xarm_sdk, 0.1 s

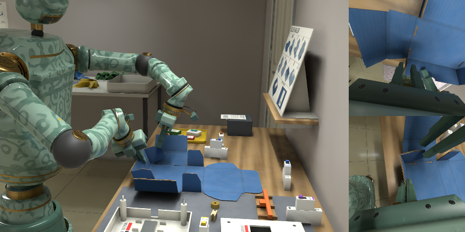R 422 33 44, 32 51 -80, 93 1 38, 3. L 474 106 85, -33 0 -94, 1 -100 0, 20. Base. Camera 679 -1213 533, -11 96 -25, 99 12 1
right.set_servo_cartesian([421.6, 33.1, 43.9, 154.6, -27.9, 102.9])
right.set_gripper_position(20)
left.set_servo_cartesian([474.3, 105.7, 85.0, -179.9, 19.3, 0.8])
left.set_gripper_position(155)
base.move(0.0, 0.0, 0.0)

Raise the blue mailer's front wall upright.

right.set_servo_cartesian([422.0, 33.2, 43.5, 155.5, -28.0, 102.6])
right.set_gripper_position(4)
left.set_servo_cartesian([489.0, 106.4, 101.8, -180.2, 13.6, -4.1])
base.move(0.0, 0.2, 0.0)
